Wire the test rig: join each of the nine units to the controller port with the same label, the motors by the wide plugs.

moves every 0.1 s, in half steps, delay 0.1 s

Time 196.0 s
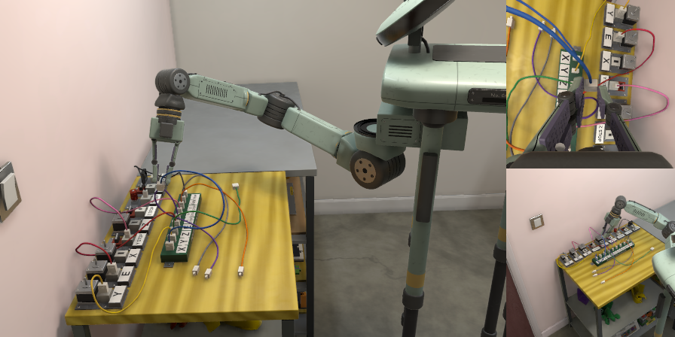C525 R432641546484588455402479494019e512623619

R414540436462500507500e456570461
R424554446468500506500e468568468
R440568457476502505500
R460574471484502504500
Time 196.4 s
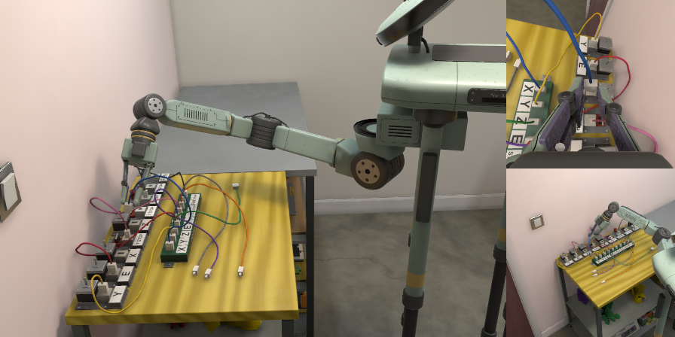C525 R414650533482573434403475499019e502637610

R475576482491502504500
R485570489494500502500
R493560492496500501500e503534501
R497546499
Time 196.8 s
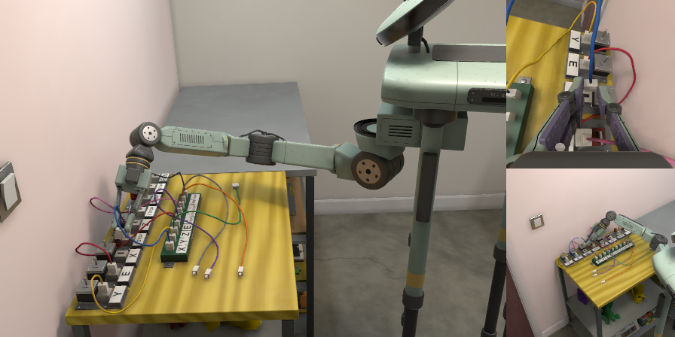C525 R409665529480567429404474502019e500650608

R501536502
R500526500
R499516498
R500506500
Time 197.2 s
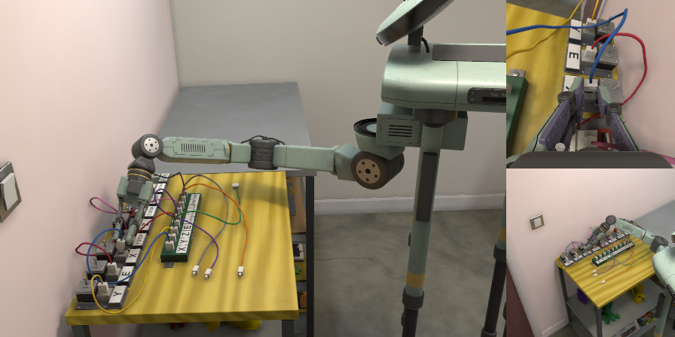C525 R409672529480567429404473502019e501654609

hold
hold
hold
hold
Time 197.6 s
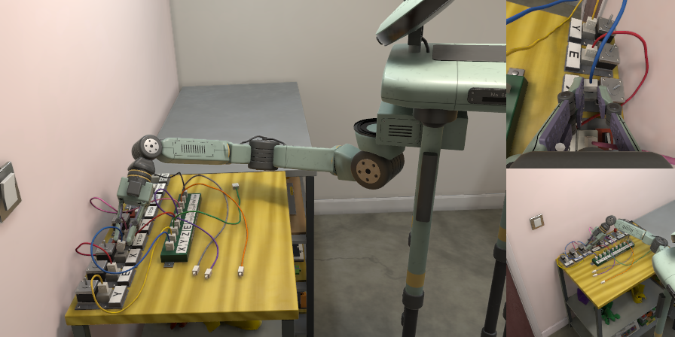C525 R409673529480567429404473502019e501655608

hold
R501500497
hold
hold
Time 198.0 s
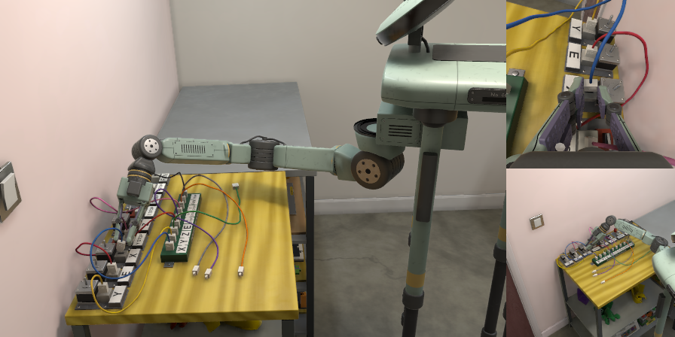C525 R409673529480567429404473502019e501655608

hold
hold
hold
R500502500499500498500
R498504501499498496500
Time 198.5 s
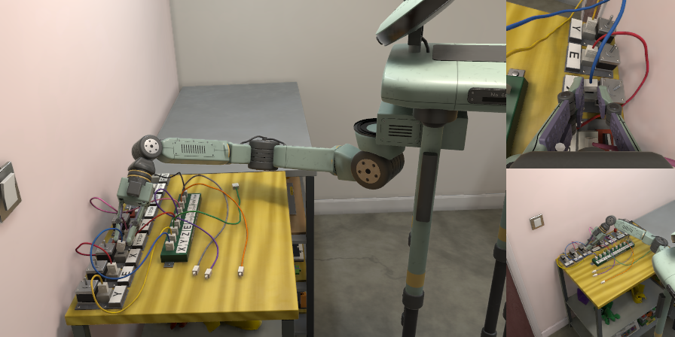C525 R409673529480567429404473502019e501655608

R498506501499498496500
R500508500
R500508500
R500508500
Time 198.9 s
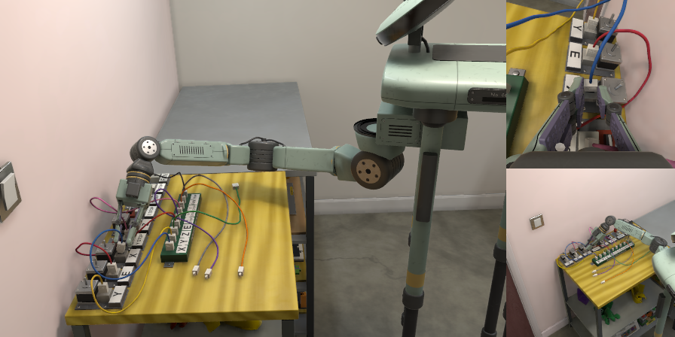C525 R409674529482567428403475501019e501655607

R500510500501500497500
R500512500
hold
hold
R500508500
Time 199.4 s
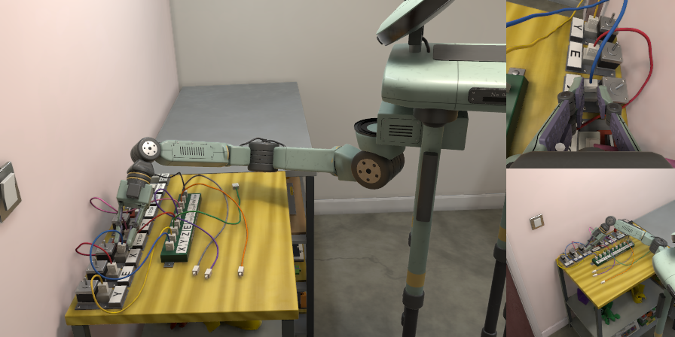C525 R409674529482567428403475501019e501656607

R500504500
R498498501502500499500
R498492501
R498488501
R501490502
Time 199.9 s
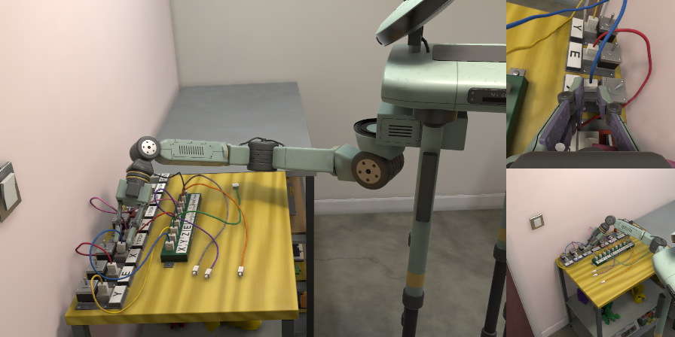C525 R409673529482567428403476501019e500655607

R501494502
R500498500
hold
hold
R500502500
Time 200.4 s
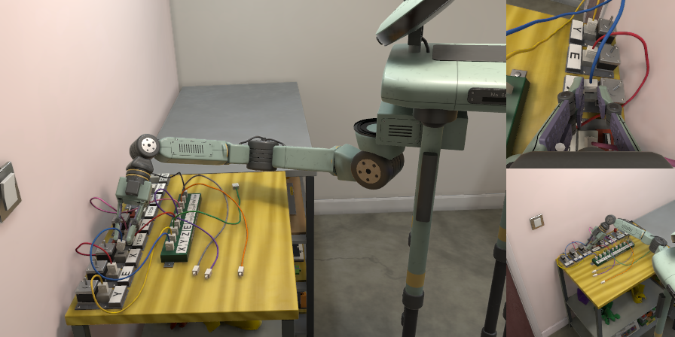C525 R409672529482567428403476501019e500655607

R501506502e505496507
R501508502e507500508
R501508502499500503500
R501508497
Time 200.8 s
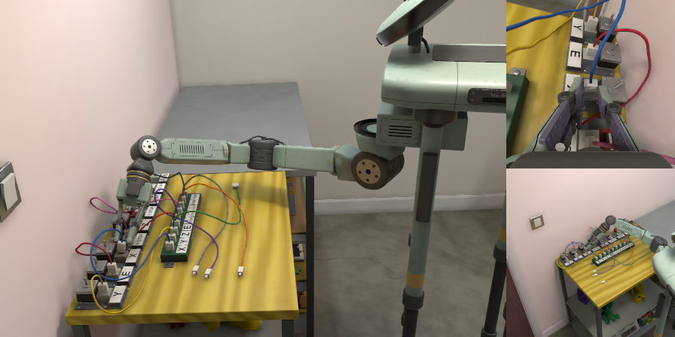C525 R409674530482567428403475501019e501654608

R501510497500500500500
R500510500
R499510498
R499510498
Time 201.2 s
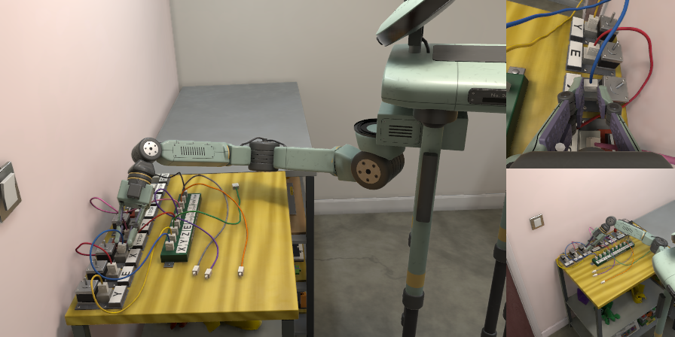C525 R409675529481566427403475502019e501656608

hold
hold
R498506501514504498500
R498504501525506498500
R498502501533508495500
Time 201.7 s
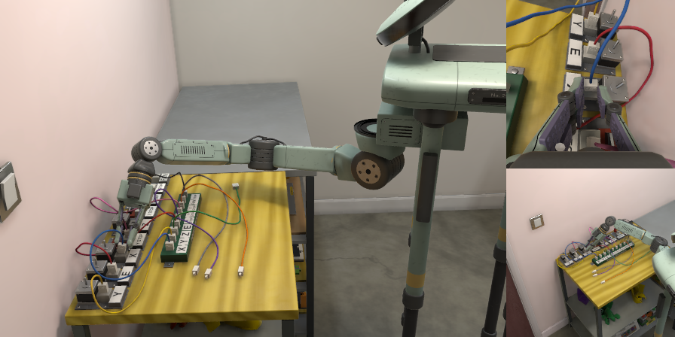C525 R409674529480570432403475502019e501655608

R498502501538510493500
R497502499537508491500e479432465
R496502500534508488500
R494502502525506488500
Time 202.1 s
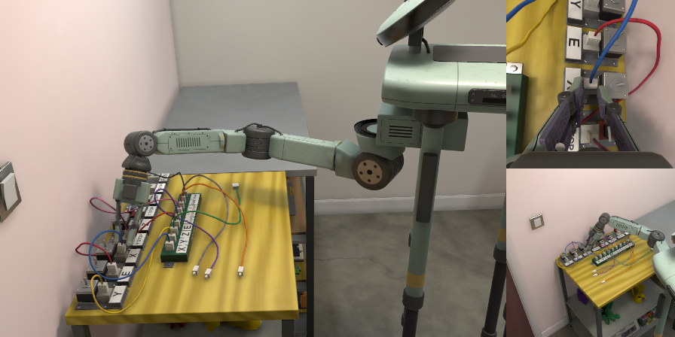C525 R409673528481586453402479501019e497642603

R496504501518504491500
R497508499516502496500
R497514499514502498500
R497520499510502498500
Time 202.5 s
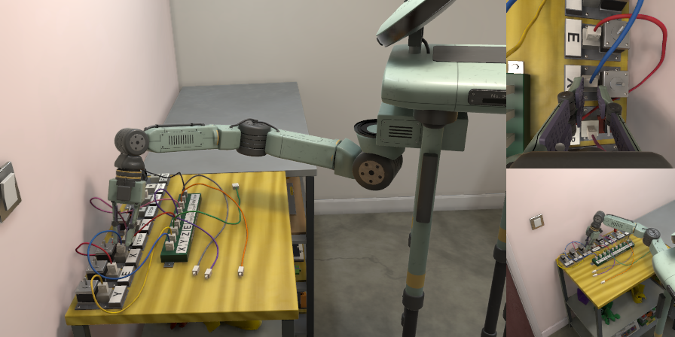C525 R409673528485592464401484501019e494636595

R498524501
R497530503493502499500
R498532505482500499500
R498530505487500499500
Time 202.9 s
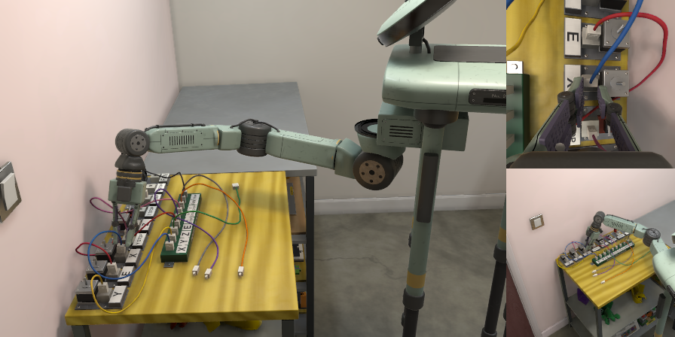C525 R409674529484591461401484502019e494636596

R498528501499500496500
R497526497509502494500
R496524495513500495500
R496524495511500496500
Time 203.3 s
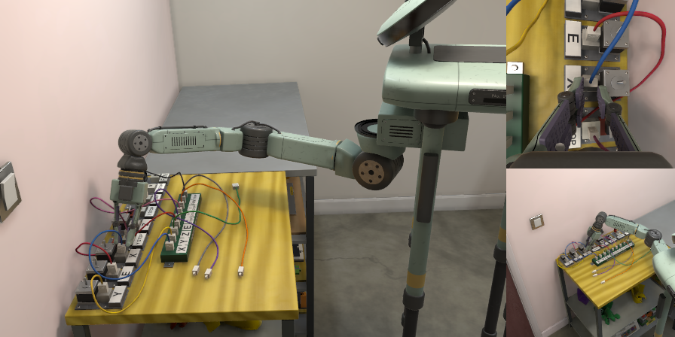C525 R409674529484590459401484502019e495639598

R497526497507500497500
hold
hold
R497512499
R499502498504500499510e495488493
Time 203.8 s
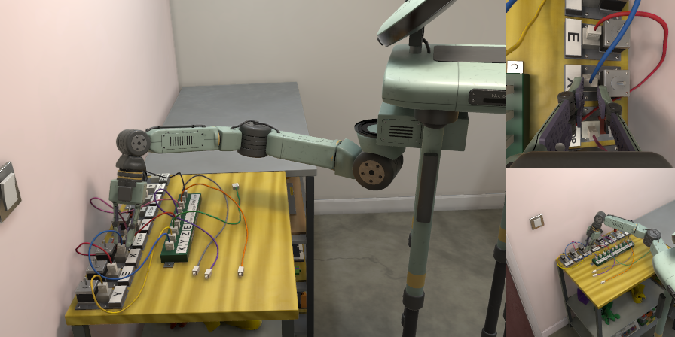C525 R409674529485591461401484502019e494637597

R499500498504500499504e498488494
Re501494497
R499500498
R500498500
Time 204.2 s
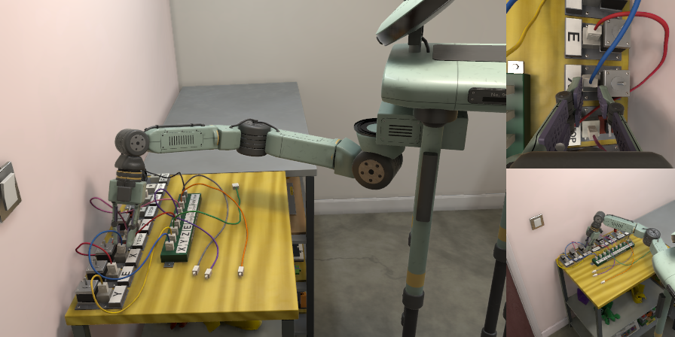C525 R409674528485592463401485501023e494636596

R500494500
R501490502502500499500
R501488497511502496500
R498490490522502491485
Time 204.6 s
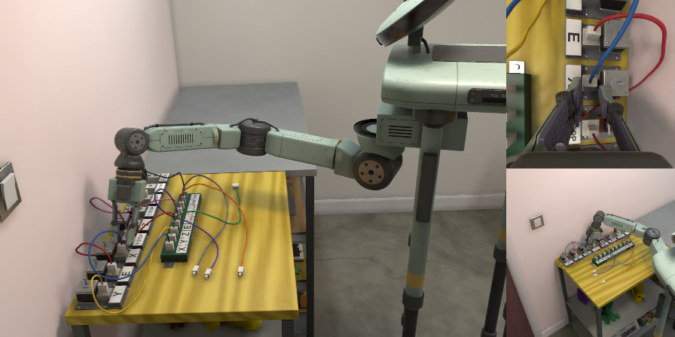C525 R409672529486592463401485501023e494635596

R497494486535502486500
R497494486540504482500
R498496490537504485500
R500498494530502488500
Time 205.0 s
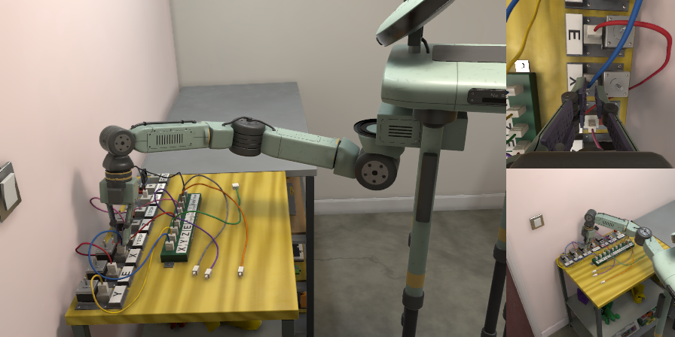C525 R408670526495599486400495501008e489628577

R499500498517502493500
hold
R501504502503500501500
R500508500
